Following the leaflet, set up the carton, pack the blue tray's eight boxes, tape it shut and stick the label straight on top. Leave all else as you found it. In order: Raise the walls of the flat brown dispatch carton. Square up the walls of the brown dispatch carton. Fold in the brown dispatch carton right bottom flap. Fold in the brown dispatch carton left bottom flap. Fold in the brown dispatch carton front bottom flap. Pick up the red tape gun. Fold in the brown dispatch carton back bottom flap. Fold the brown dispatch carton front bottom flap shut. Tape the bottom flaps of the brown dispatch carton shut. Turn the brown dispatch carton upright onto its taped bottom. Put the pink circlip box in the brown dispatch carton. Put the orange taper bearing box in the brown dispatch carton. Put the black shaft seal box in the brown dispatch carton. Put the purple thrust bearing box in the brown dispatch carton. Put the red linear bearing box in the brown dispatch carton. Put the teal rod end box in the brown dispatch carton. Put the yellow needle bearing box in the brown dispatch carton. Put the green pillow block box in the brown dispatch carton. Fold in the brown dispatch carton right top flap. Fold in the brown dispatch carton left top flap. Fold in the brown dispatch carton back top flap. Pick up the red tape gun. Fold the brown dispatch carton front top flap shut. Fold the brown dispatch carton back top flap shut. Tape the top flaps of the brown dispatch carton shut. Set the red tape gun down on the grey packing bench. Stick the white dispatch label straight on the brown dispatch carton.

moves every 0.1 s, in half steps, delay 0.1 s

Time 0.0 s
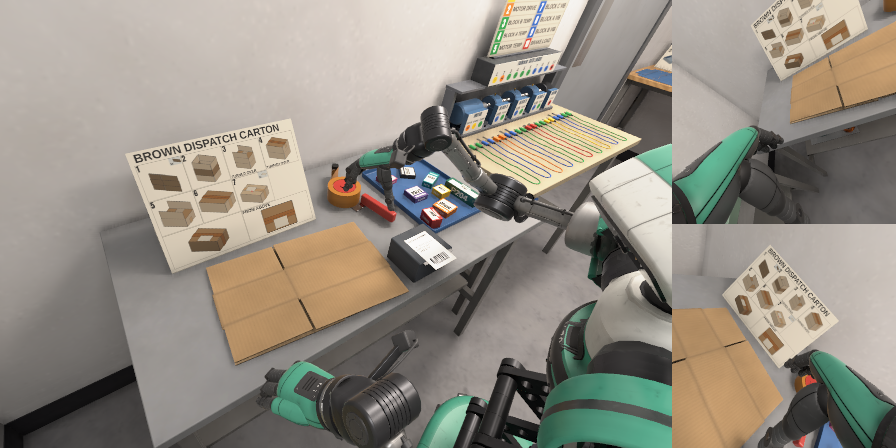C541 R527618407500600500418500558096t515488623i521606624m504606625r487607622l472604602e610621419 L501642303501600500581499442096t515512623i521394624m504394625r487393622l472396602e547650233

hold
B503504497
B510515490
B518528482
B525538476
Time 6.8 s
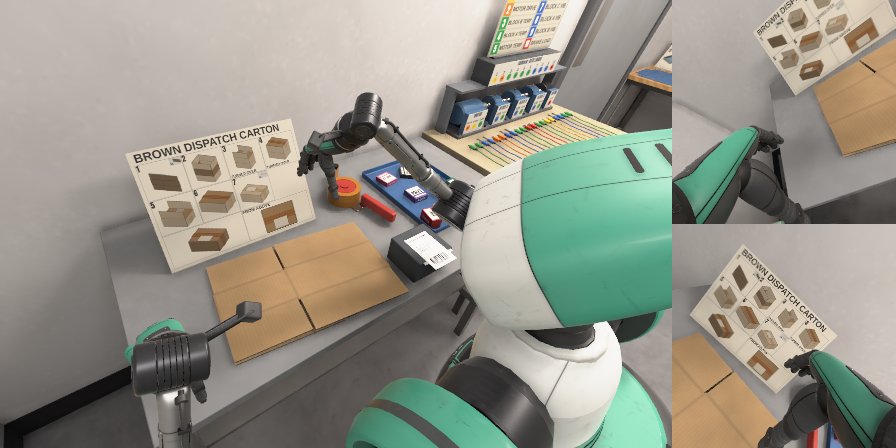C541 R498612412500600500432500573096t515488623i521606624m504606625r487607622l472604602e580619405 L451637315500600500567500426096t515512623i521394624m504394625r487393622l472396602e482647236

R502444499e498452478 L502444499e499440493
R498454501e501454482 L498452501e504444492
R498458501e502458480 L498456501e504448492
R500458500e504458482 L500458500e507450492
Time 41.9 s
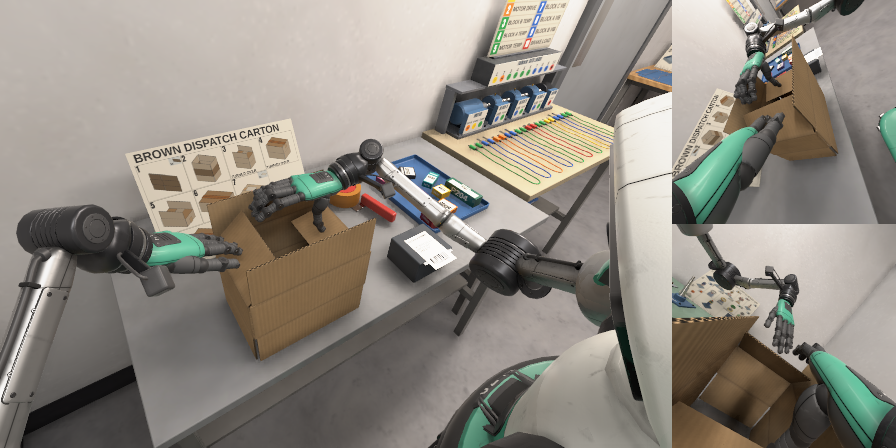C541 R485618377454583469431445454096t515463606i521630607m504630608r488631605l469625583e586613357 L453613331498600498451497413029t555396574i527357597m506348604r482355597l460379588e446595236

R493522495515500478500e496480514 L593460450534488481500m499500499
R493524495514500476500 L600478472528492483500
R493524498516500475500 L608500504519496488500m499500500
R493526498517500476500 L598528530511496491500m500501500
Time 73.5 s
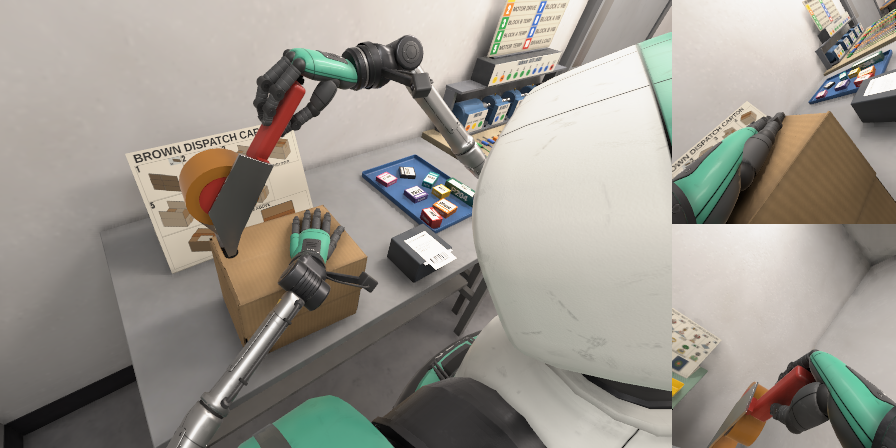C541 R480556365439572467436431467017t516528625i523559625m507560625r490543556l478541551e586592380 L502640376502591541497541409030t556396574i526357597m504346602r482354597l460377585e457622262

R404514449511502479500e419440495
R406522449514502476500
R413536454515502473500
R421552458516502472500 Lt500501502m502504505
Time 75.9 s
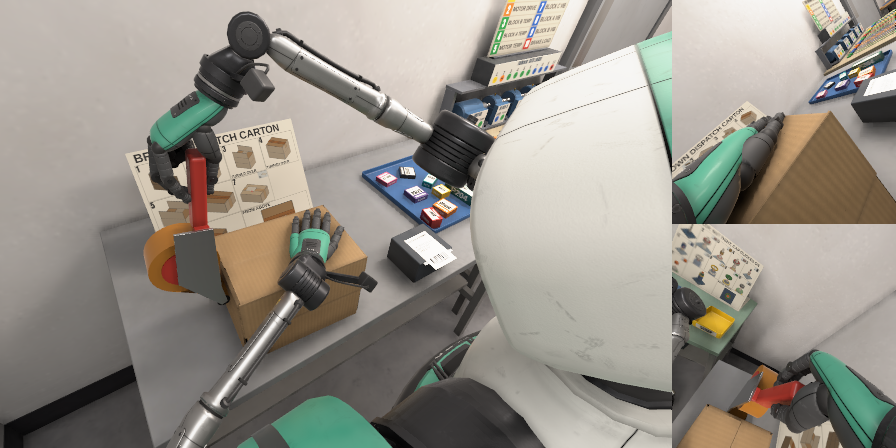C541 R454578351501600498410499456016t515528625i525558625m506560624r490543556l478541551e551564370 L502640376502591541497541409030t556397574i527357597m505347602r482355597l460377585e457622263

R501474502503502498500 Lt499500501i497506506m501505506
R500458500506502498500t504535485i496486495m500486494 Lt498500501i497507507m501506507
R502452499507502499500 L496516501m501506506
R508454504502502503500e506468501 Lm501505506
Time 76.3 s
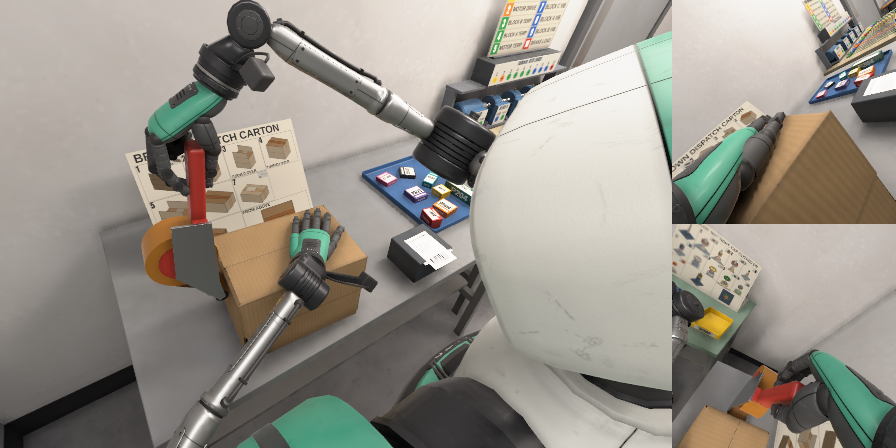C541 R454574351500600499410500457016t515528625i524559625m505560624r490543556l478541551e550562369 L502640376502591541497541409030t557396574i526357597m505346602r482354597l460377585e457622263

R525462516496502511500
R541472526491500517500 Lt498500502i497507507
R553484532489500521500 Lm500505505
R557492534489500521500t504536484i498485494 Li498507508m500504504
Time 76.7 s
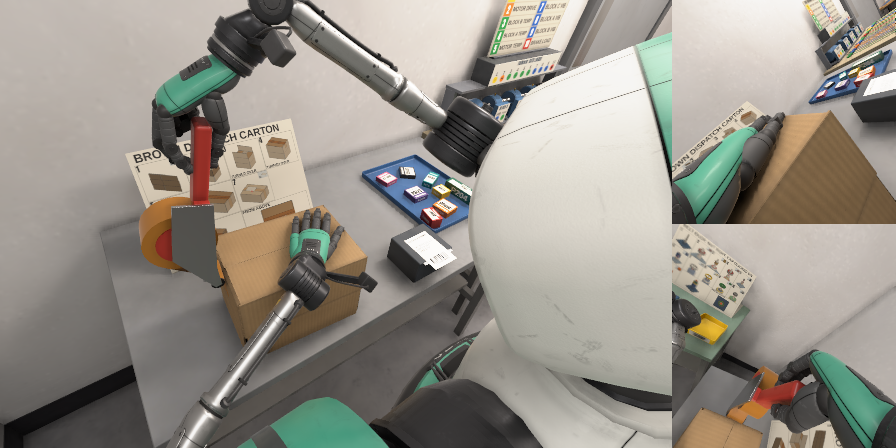C541 R458566353491600496410491458016t515528625i523559625m505560624r490543556l478541551e556561373 L502640376502591541497541409030t556396574i526357597m505346602r482354597l460377585e457622263

R558498535486500521500 Lt499500501m501504505
R556500535486500518500 Lt498500501i498506507m501505505
R556504535488500517500 Li498506506m501504505
R554506534490500516500 Lt500501501i498506506m501506506
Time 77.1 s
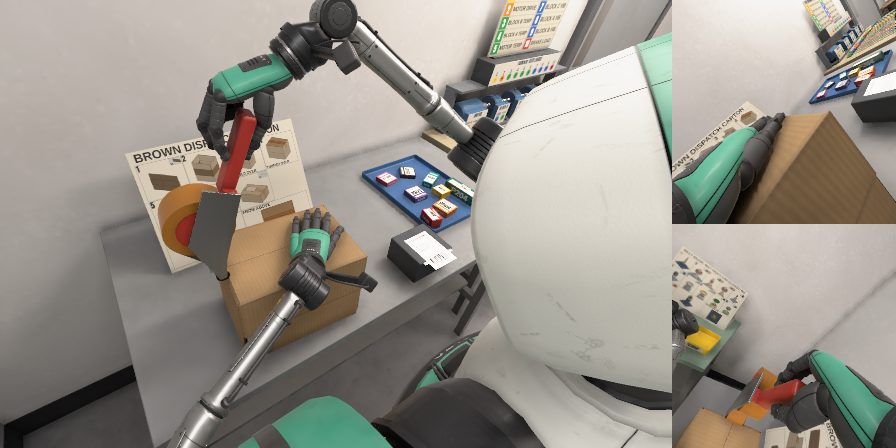C541 R470565360475596487413472459016t515528625i524559625m505560624r490543556l478541551e571572381 L502640376502591541497541409030t556396575i526357597m504346602r482355597l460377585e457622263

R554508534491498515500 Lt499500501m501505505
R556510535491498515500 L496506501m501507506
R562514537491500512500e569532504 L496478501t499500500m501505505
R558512535493500508500 L496450501t500500499i499505506
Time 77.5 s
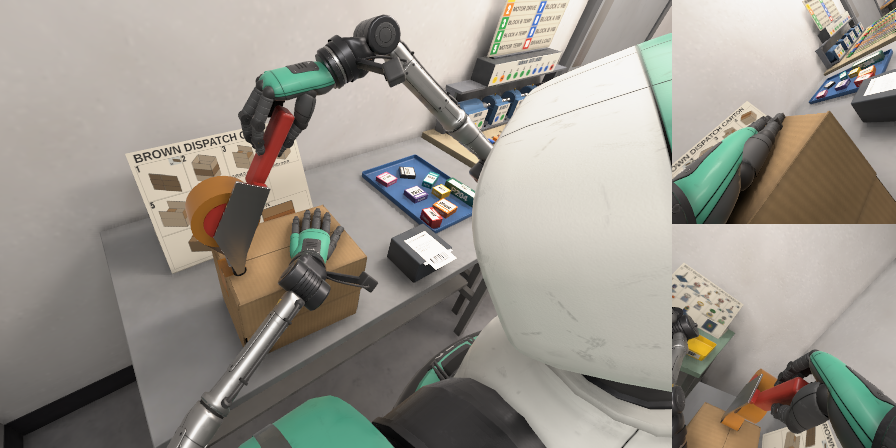C541 R481566366463591481418459462016t515529625i524559625m505560625r490543556l478541551e585582383 L502640376501591541497541409030t555397575i526357597m505347602r482355597l460377585e457622263

R536506523497500505500 L498430501m499502502
R513504507 L503430488497506500500t501500499i501497496m499497497
R503502500500498500500 L504454456493520501500i502495495m499496496
R503502500500498500500 L506476429490532503500i501495495m500496496
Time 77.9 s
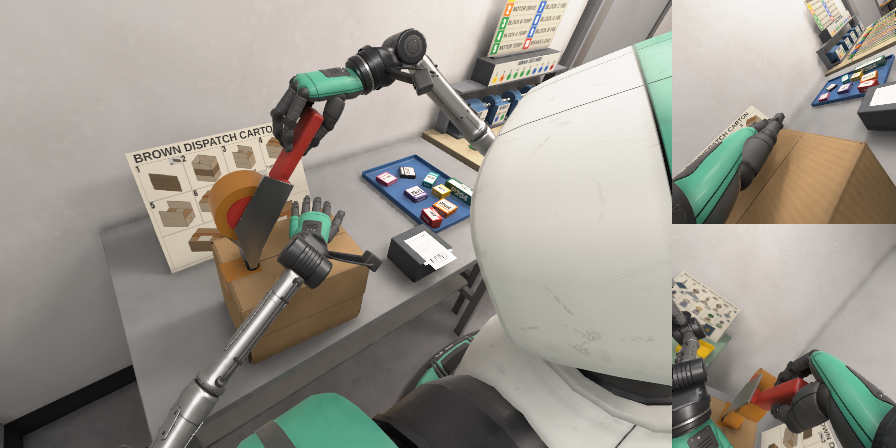C541 R489568371458588478420453463016t515529625i524559625m505560625r490543556l478541551e594586383 L501628375501593538496538407026t555396574i525361602m505351606r482355597l460377585e454619267

R503502500 L510486419488538504500m500498498
R504504502 L513486419488538501500i500499498
R505504503498500501500 L513486419488538501500i501499498
R505504503 L512496427490534500500
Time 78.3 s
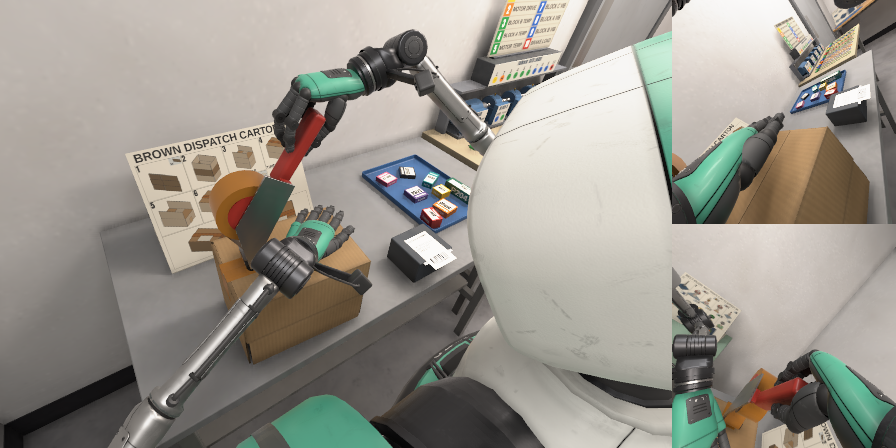C541 R490568372458588478420452463016t515529625i524559625m505560625r490543556l478541551e595586383 L503624359508595530473531409030t555396574i526356597m504347602r482355597l460377585e445611257

R504502502 L512524444494520499500i500499498e484478451
R504502502500500500500 L513548464499506498500i500498497
R504502502498500501500 L506558482i500498497
R504502502 L503556495
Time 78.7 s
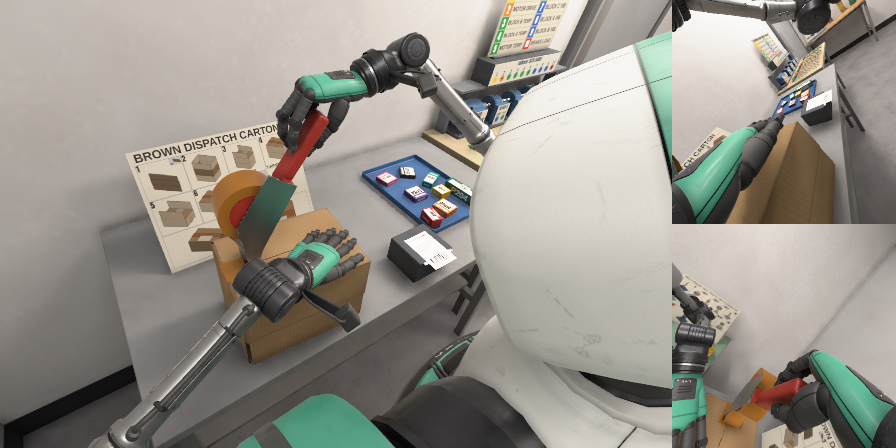C541 R491568372457587477421451464016t515529625i524559625m505560625r490543556l478541551e596587382 L506628347511596525459527413029t555396574i527359600m504346602r482355597l460377585e442606247

R504502502 L500552500
R513504507500500500500 L500542500
R536508520498500504500 L499524498
R556510532495500507500 L500516500
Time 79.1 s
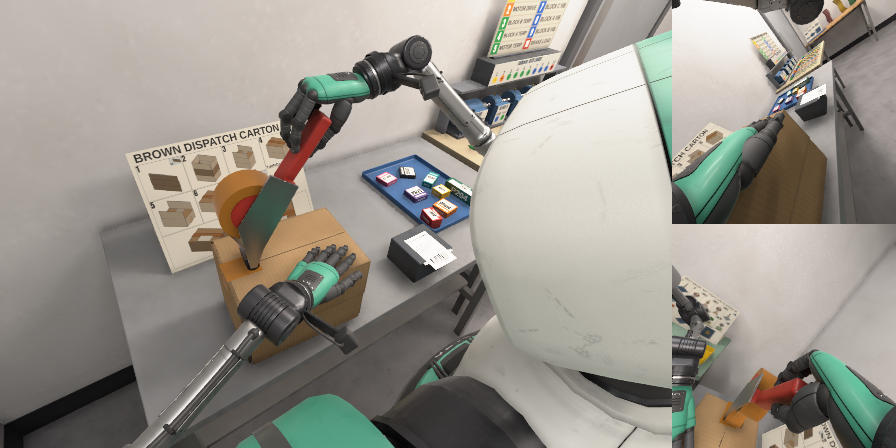C541 R492569373456586476421450464016t515529625i524559625m505560625r490543556l478541551e598588382 L506637346513596526459529413031t555396574i526356596m504345600r482354597l460377585e444609244

R564512539495500507500 Lr500501501
R564512539496500508500 Li501500500m500504504
R562514537496498508500 Li501501501m500504505r500502502
R562514537495498507500 Li501501500m500505506r500503503
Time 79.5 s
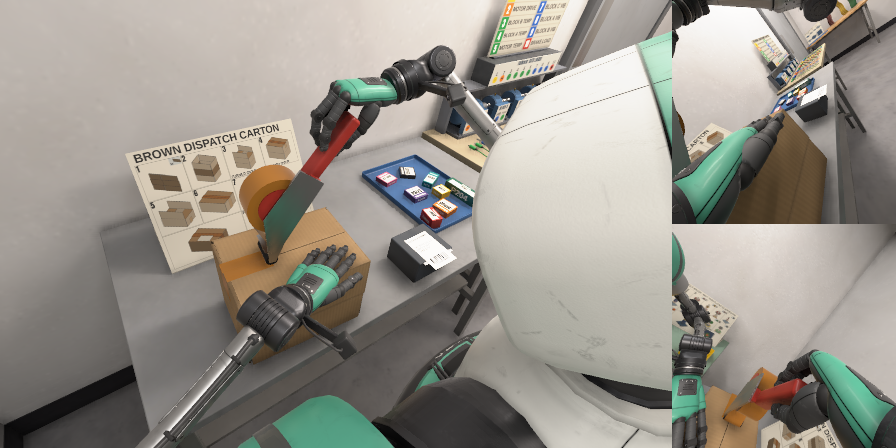C541 R504571380450583474425444466016t515529625i524559625m505560625r490543556l478541551e609593379 L507638346513595528460531414032t555396574i526355595m504344599r482354596l460377585e444609243

R561512539495500507500e549506484 Li501501500
R562512537495500507500t505536484i497484494m501487494e548502483 Li501501500m501506506
R562512537495500507500 L499510498492500503500i501502500m501506507r501503503
R562512537495498507500 Li502500499m501506507
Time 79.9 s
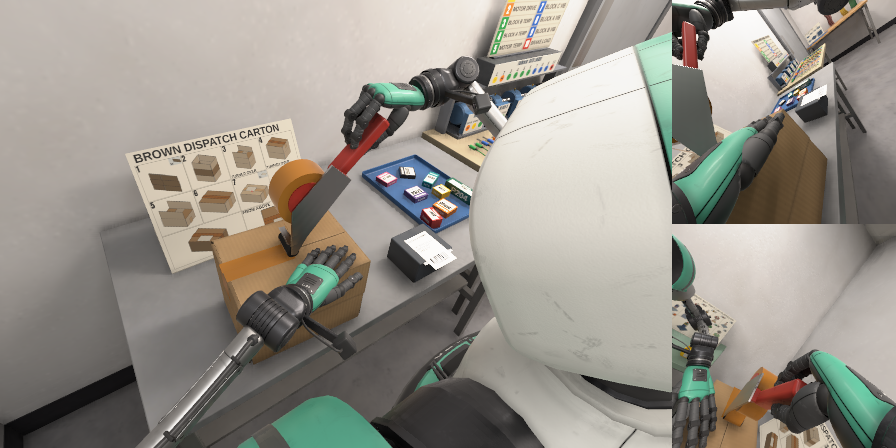C541 R517574387445578471428438468016t515529625i524559625m505560625r490543556l478541551e620595375 L507638346513595528459531414032t555396574i526355596m504345599r482354596l460377585e444609243

R562514537497498505500 Li502500498r501503504
R561512536497500505500 Li501501499m500507508r500502503
R560512537495500507500 Li500503502r500503504
R561512536495498507500e524500486 Li500499499m500508509
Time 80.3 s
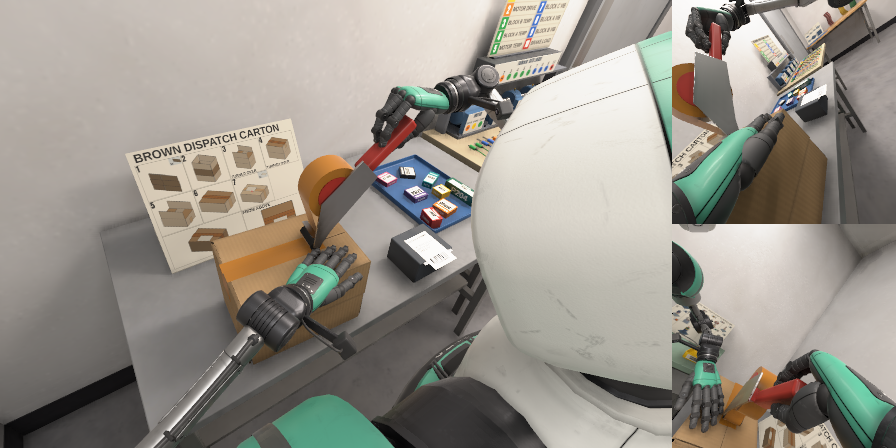C541 R530576395441574468432433470016t515529625i525559625m507560625r490543556l478541551e627597371 L507638346513595528459531414032t555396574i528355593m505344599r483354596l461377585e444609243

R562512537495498507500e523498487 Li500501502m500509509r500504504
R562510537497500505500e520496490 Li499501503m500509510
R564508539495500504500e515496493 Lr500504504
R554504534497500505500e509498495 L499512498i499499500m501509510
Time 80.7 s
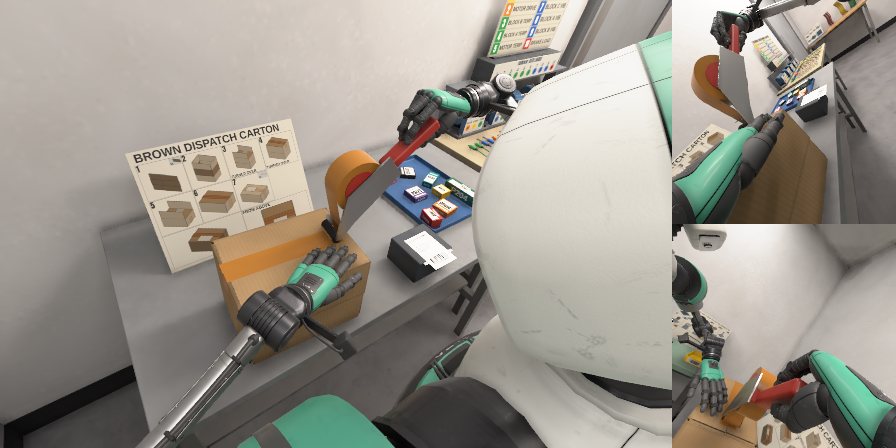C541 R543578402437569466436428472016t515529625i525559625m507560625r490543556l478541551e632597368 L507638346513595528459531414031t555396574i528356594m504345600r482355597l461377585e444609243

R532502521493500511500t506536484e502508496 Li499501502r501504504
R512500509492500516500e494520492 Lm501510510r501504505
R502500503489500519500i495482492m498484492e483536491 Li500502503
R504494502489500521500 Lm501510510
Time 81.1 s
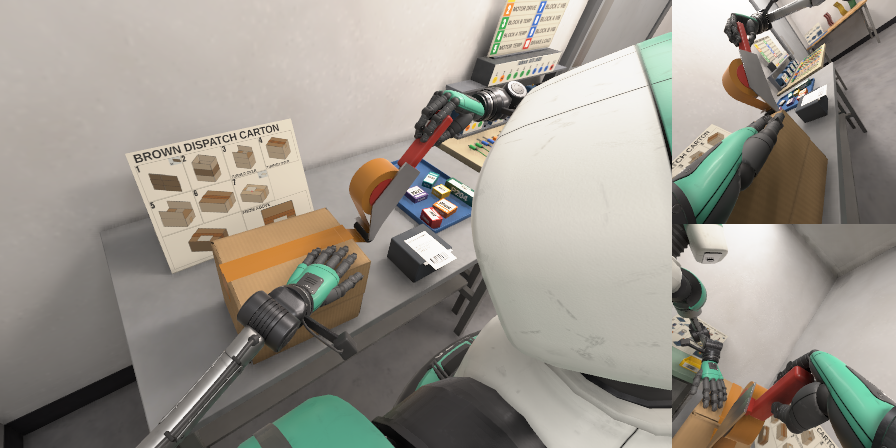C541 R551579407432563463442422476016t515530624i525560626m508562626r490543556l478541551e633599366 L507638347513595529459531414031t555396574i527355595m504345601r482355597l461377585e444609243

R504498502489500521500e477542490 Li500502502m501510510r501503504
R502498503492500519500 Li500504504r501503504
R501498502494500512500e482524494 Li500503503r501502503
Li500502502r501506506
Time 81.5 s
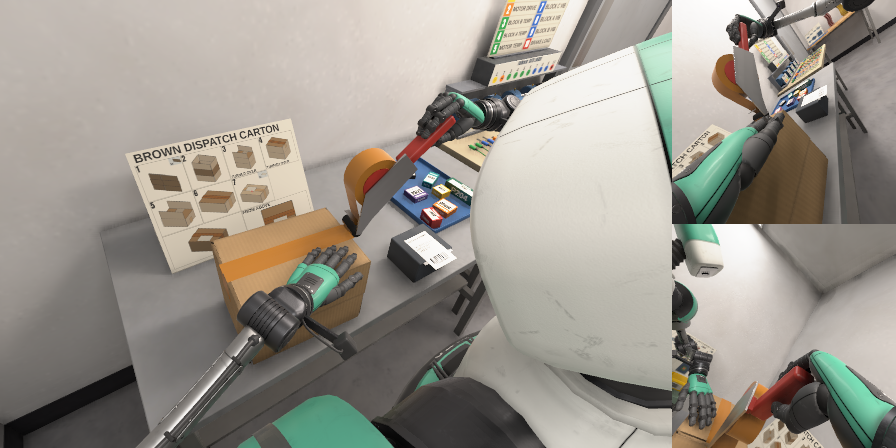C541 R551579407424551460453414481016t516530624i523561626m507562626r490543556l478541551e629606364 L507638347513595529459532414030t555396574i527356596m504346601r482355598l461377585e444609243

R500498500 Lm501510510r501507507
Lm501510510r500502502
Lr500501500
Li499501501
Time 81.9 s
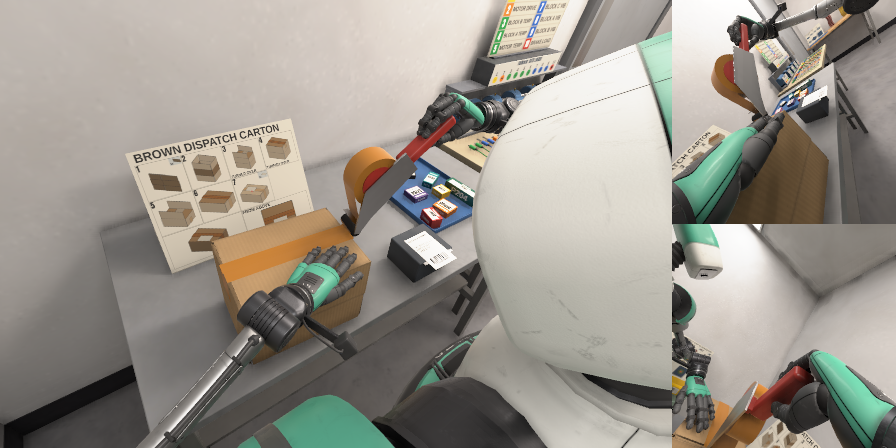C541 R552578407423549459454413482016t516530624i523561626m507561626r490543556l478541551e628607364 L507637347513595529459532415029t555396574i527357597m505347602r483357600l461377585e444609242

R517510505497494510500 Lm500509509r500501499
R542526508496486518500
R542540508496488518500
R523542507497494512500 Lr500503501
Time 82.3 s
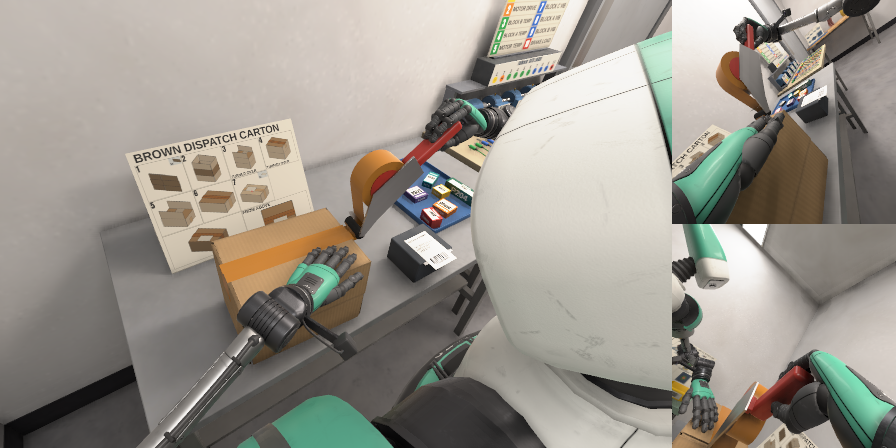C541 R557582408422544455461410480016t516530624i523561626m507561626r490543556l478541551e627609364 L507637347513595529459532414030t555396574i527356596m504346601r483356597l461377585e444609242

R504532502494498512500 Lr500502501
R496514498491498515500
R495504497488500517500 Lr500501502
R496500498489500519500 Lm501510511r500500501
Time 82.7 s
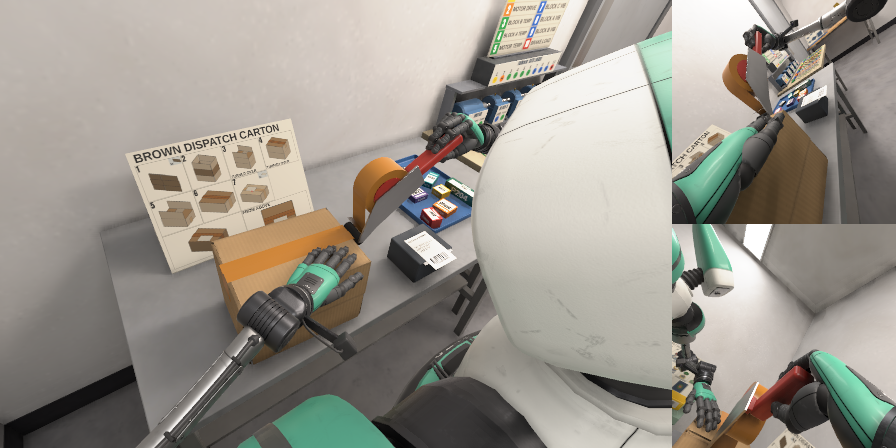C541 R558587407420535452469406483016t516530624i523561626m507561626r490543556l478541551e625613362 L507637347513595529459532414030t555396574i527356596m504346601r483357597l461377585e444609242

R496506498491500515500e473528488 Lr500501502
R494518499
R489530496497500505500t506536485i498484494 Li500502503r500502503
R484538492500498503500 Lr500501502
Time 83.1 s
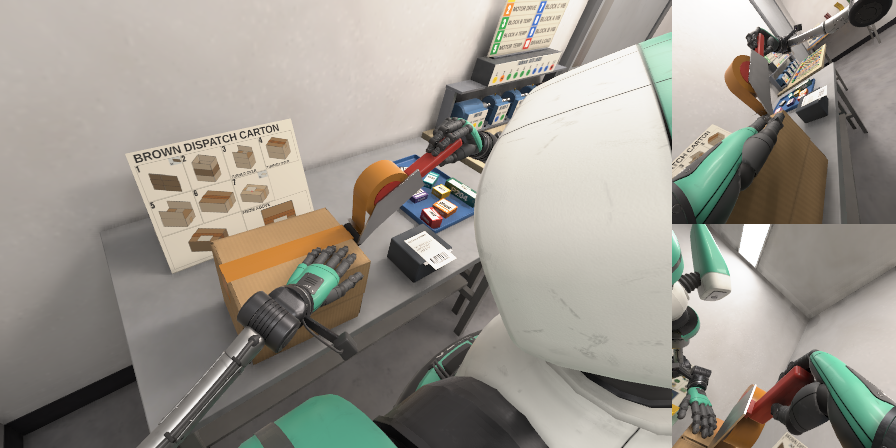C541 R558590408418530452473405486017t515528624i523559625m507560626r490543556l478541551e622617360 L507637347513595529459532414030t555396574i526356596m504346601r482356597l461377585e444609242

R487528493500498503500 Li501502503r500502503
Li501502502
R495502497 Li501503503r501501502
hold
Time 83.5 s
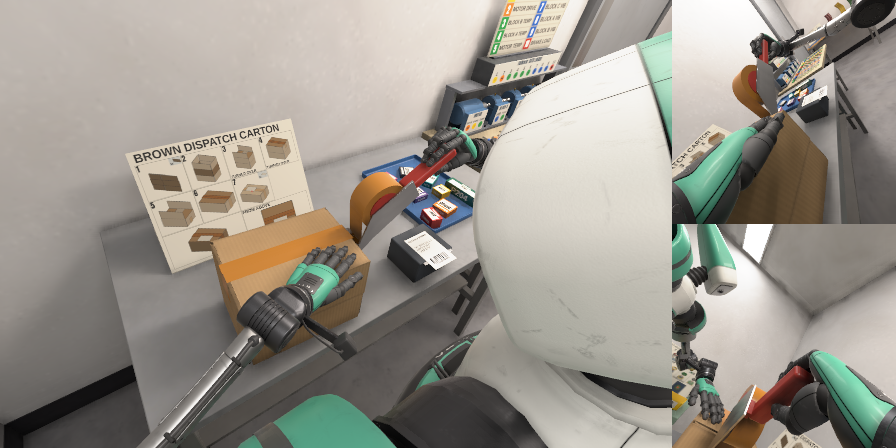C541 R557595407419533452471406484017t515528624i523559625m507560626r490543556l478541551e621618359 L507637347513595529460532414030t555396574i526356597m504346602r482356598l461377585e444609242

Li501502502r501501501
R484488492498500501500 Lm502510510r500500501
R470474485504500492500
R463462478507498487500 Lm502510509
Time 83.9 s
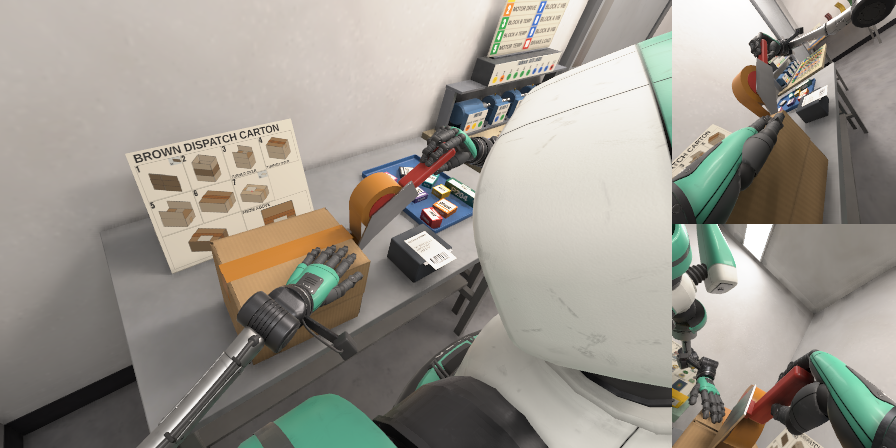C541 R555593406420536453468407483017t515528624i523559625m507560626r490543556l478541551e621618359 L507637347513595529460532414030t555396574i527356597m504346602r482355598l461377585e444609242

R460460475507498487500 Lm502509509r500500499
R453458473509500483500 Lm502510510r501500500
R448458470512500480500 Lr500501500
R443456466514500476500 Lr500501501
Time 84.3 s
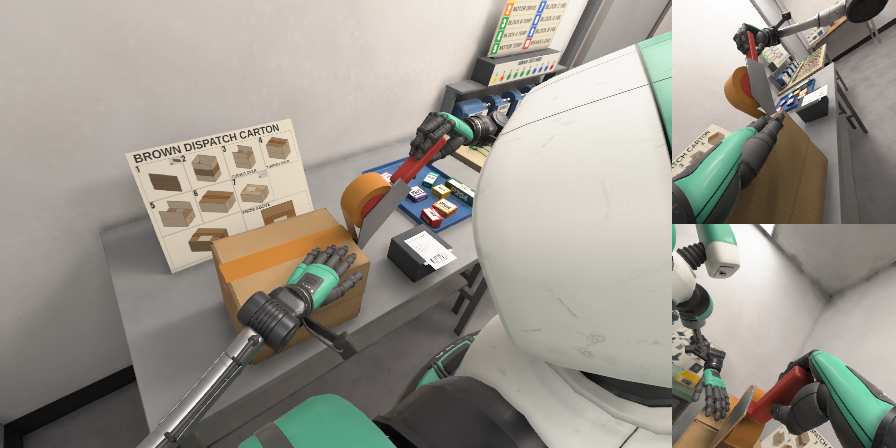C541 R548586402428554457452416474017t515528624i523559625m507560626r490543556l478541551e623613362 L507638347513595529460532414030t555396574i527356596m504346601r483354597l461377585e444609242

R440458466514500476500 Lm502511510
R455470475509500483500e499472521 Li501503503m502511511r500501502
hold
Lm501512511
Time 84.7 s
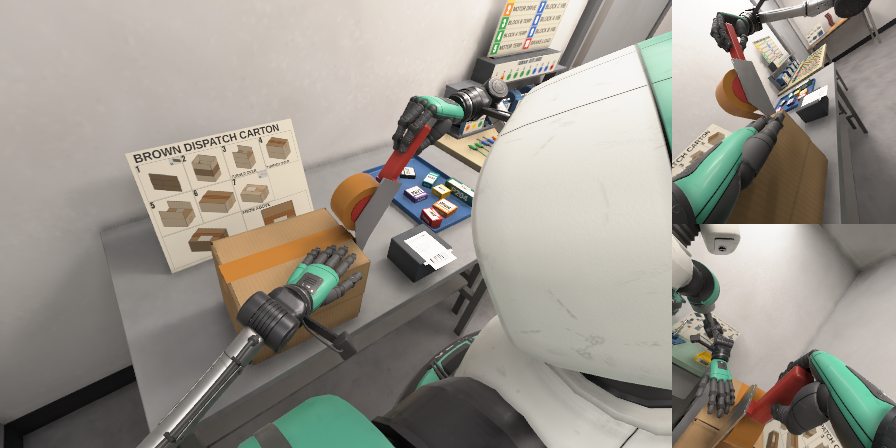C541 R539580396440571464438430465017t515528624i523559625m507560626r490543556l478541551e624605368 L507638347513595529460532414030t555396574i527356596m505346601r483355597l461377585e444609242

Li500503504m501511511r499500500
Lm501512511
R519482511502500499500 Lm501511511
R549462527507498487500t507536485m498485492 Lm501512512r500502501
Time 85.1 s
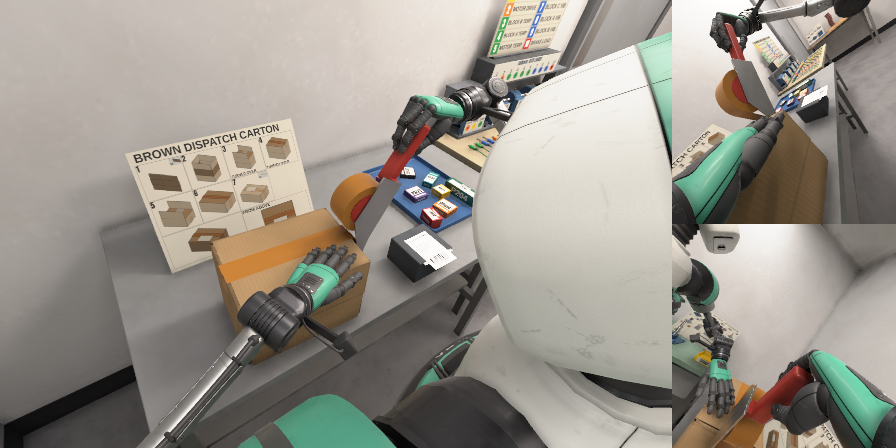C541 R539580397440571464438430465017t515528624i523559625m507560626r490543556l478541551e624605368 L507637347513595529460532414030t555396574i527356597m504347601r482355597l461377585e444609242

R573444542509500483500 Li500503503r500501500
R579438545509500485500
R576432542505500491500 L499500498r500501501
R571432541503500495500t503535485i498482493m501488493 L499480498r500500501
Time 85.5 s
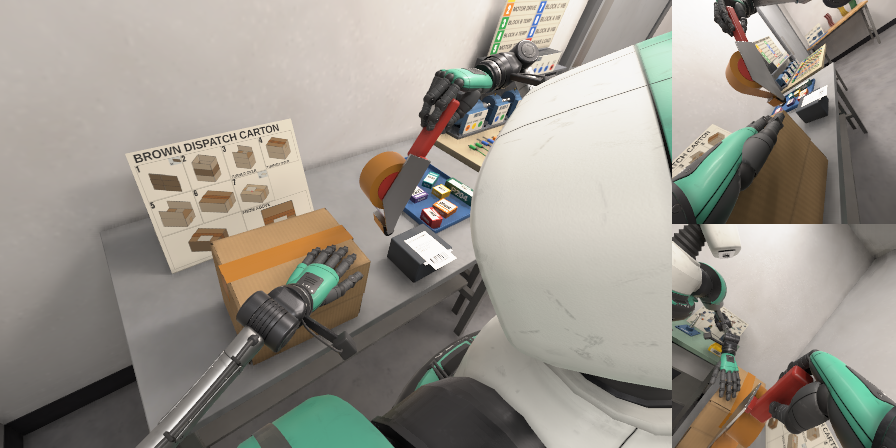C541 R556568406450581469430441460016t518529624i522561626m504559625r490543556l478541551e626592374 L507637347513595529459531414029t555396574i527357598m504347603r482356597l461377585e444609243

R549448530500500497500 L499464498
R523476513 L499456498i500499499
R503494500500500500500 L490442516i500498498m500501501
Rt501535485m500487493 L477426539i500498498m499492493
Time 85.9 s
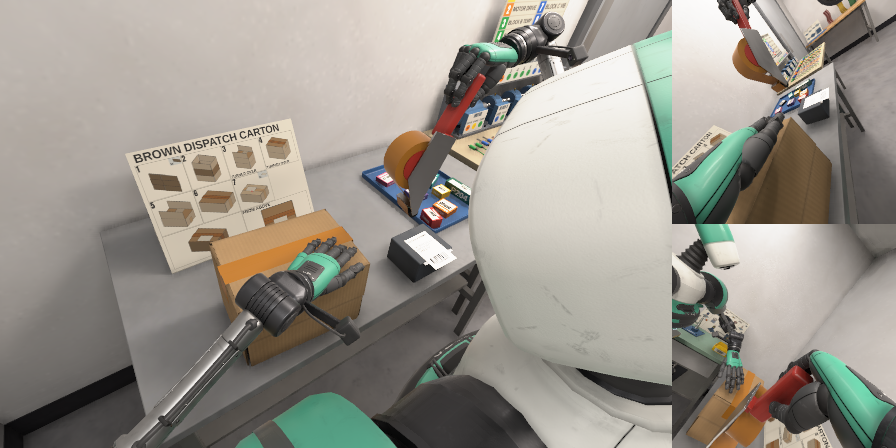C541 R562561410451582470429443460016t518529624i522561626m505559625r490543556l478541551e625586376 L506630347512596525459528413023t555396574i527358599m505358613r482355598l461377585e443607245

L477438539m499491491r500500499
R501498502 L488470520i500499499m499492492
hold
hold
